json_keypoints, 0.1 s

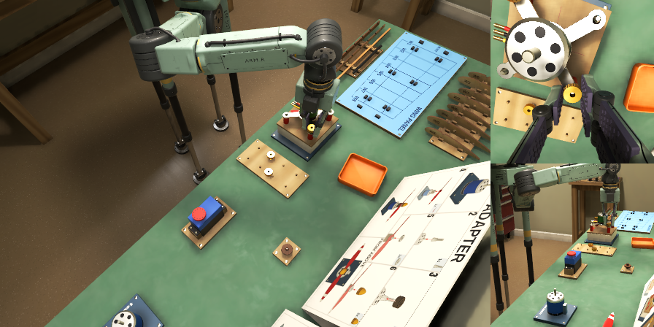R 720 28 966, 0 0 -100, 87 50 0, 20. Camera 1095 -364 1648, -47 24 -85, 56 83 -8
{"arm": {"points": [719.6, 27.7, 1085.7, 702.2, 17.9, 965.7, 737.1, 37.9, 965.8]}}

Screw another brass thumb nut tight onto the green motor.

{"arm": {"points": [719.6, 27.6, 1085.8, 710.1, 25.0, 965.8, 729.3, 30.5, 965.8]}}
